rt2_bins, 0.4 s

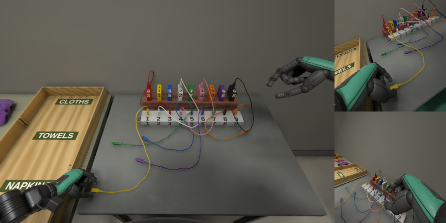R 423 -301 354, 4 57 -82, 90 33 27, 13, tips 15 27 125, 15 67 126, 6 44 74, -10 40 66, -22 39 59. L 257 269 35, -4 -35 -93, -99 12 0, 11, tips 15 -29 125, 15 -66 125, 6 -43 74, -10 -40 66, -22 -39 60. Base. Head 0 48. Camera 85 0 644, 66 0 -75, 0 -100 0

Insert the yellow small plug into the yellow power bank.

0 128 128 128 128 128 128 223 128 128 128 128 128 128 128 128 128 128 128 128 128 128 128 129 131 128 103 134 131 226 128 128 128 128 128 128 128 128 128 128 128 128 128 128 128 128 128 128 128 128
